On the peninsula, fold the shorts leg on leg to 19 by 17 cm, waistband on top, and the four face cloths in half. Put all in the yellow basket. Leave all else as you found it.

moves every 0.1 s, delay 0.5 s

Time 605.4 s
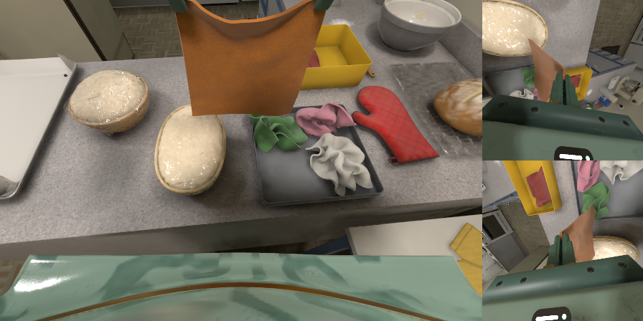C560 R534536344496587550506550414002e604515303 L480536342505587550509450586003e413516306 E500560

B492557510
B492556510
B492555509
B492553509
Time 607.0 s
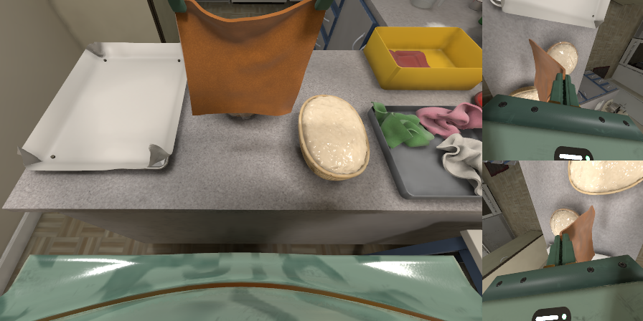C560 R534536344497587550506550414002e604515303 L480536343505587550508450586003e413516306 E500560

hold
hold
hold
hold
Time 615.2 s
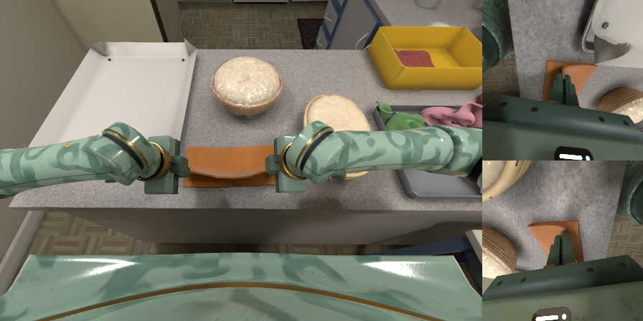C560 R524614312485593534502535406002e604568295 L469614310516593534498466594003e389570279 E500560

R500500500500500500510 L500500500500500500510
hold
R501499500500500500513 L500499500500500500513
R501498500 L500498500
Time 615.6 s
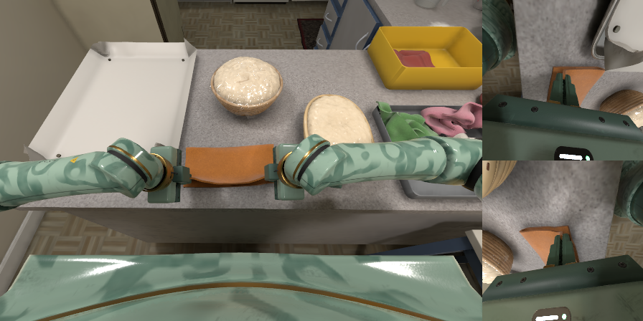C560 R524618310485593535502536407002e604571293 L469618309516592536498464593003e389573277 E500560

R501497500500500500505 L500497500500500500505
R500491500497500499500 L500491500497500501500
R500483500493501497504 L500483500493500501504
R499477502490501497500 L500477501490500502500
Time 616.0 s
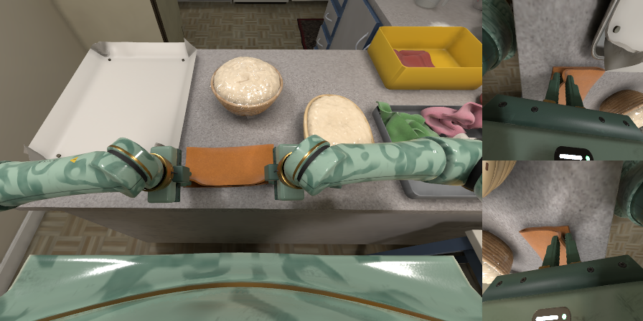C560 R524618310485593535502536407012e604571293 L469618309516592535498465593013e389573277 E500560

R499475503489501496504 L500475503489499502504
R499479507489501496500 L501479507489499502500
R499486512490500497503 L501486512489500502503
R498491520490500497500 L501491520490500503500
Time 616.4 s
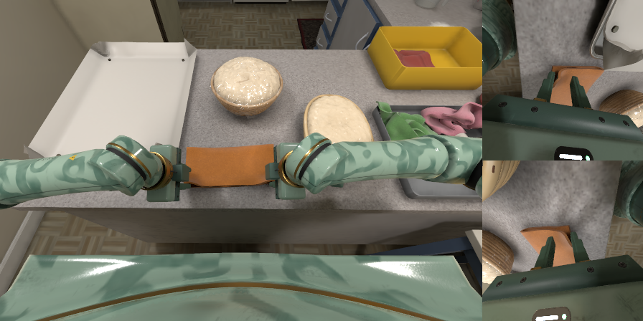C560 R524616310486593533502534406030e604570294 L469616309516593534498466594031e389572278 E500560

R497493527491500497503 L502492527491500503503
R497494531491500497500 L502493531491500502500e516495516
R498495532491500497503 L502495532490500502503e518495516
R498495529491500497500 L502495529490500502500
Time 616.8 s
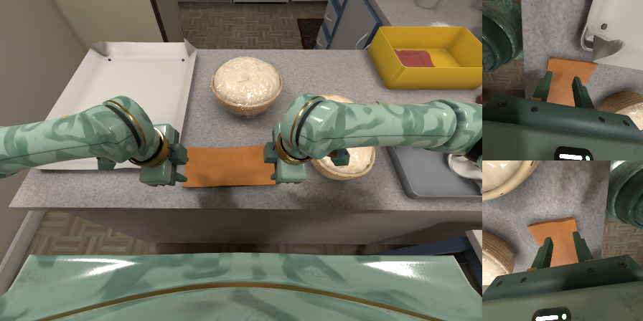C560 R524607312492598520502520402038e600560302 L469607310513597520498480598039e391564286 E500560

R498495525491501497500 L502495525492499502500
R499497515494501498500 L501497515495499501500
R500498505498500499500 L500499506498500501500
R500499500
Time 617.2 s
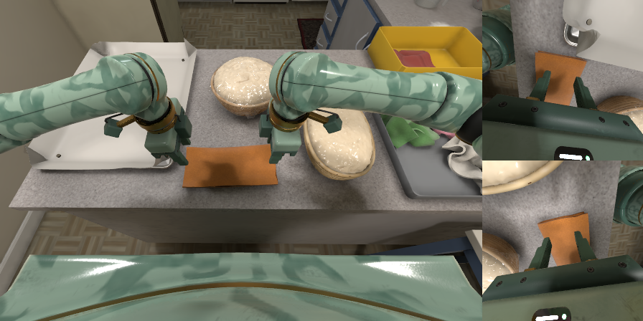C560 R523604322496600506503506400044e596555306 L470604321510599506498494600045e397560293 E500560

L500499499
hold
hold
hold
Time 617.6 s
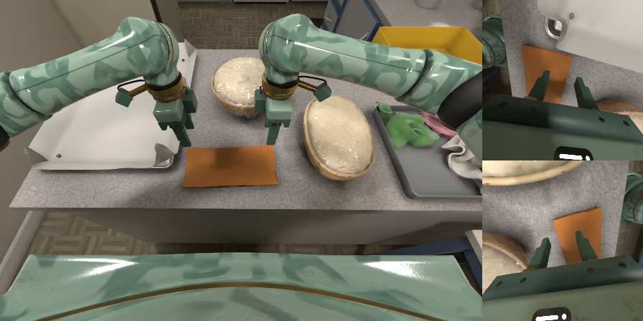C560 R522602332500600493502493400047e589551309 L470602331508599493498507600048e403557299 E500560

R501501500 L499500500
hold
hold
hold
